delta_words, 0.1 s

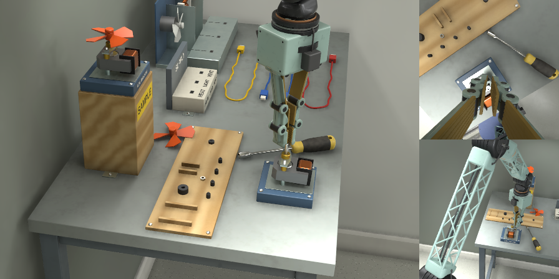R 172 726 1223, 0 100 0, 79 0 61, 9. Camera 841, 1 52 85, 100 -2 0

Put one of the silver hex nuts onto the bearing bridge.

R left 1 down 3 away 1 close 9
